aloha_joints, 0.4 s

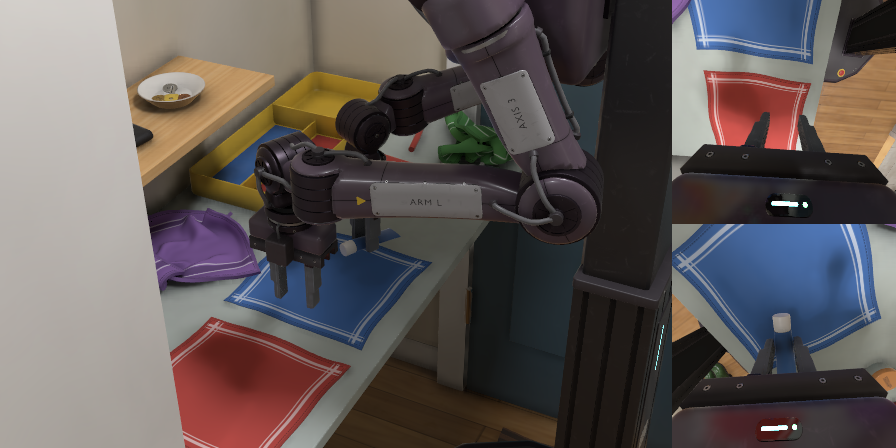R joints -6 10 -38 92 -21 -80 -4, 314 -32 62, 0 0 -100, 90 -44 0, 27. L joints -30 -6 12 119 -41 -89 -62, 284 231 143, 0 0 -100, -100 0 0, 40. Torso joints 886. Base. Camera -323 1167 995, 42 -72 -55, -88 -48 -3
[-0.520, -0.108, 0.216, 2.085, -0.719, -1.546, -1.090, 0.37, -0.109, 0.172, -0.655, 1.602, -0.371, -1.398, -0.075, 0.25, 0.886, 0.000, 0.000, 0.000]

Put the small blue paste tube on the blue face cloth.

[-0.520, -0.109, 0.216, 2.085, -0.719, -1.546, -1.091, 0.37, -0.008, 0.110, -0.726, 1.491, -0.471, -1.396, -0.200, 0.22, 0.886, 0.000, 0.000, 0.000]
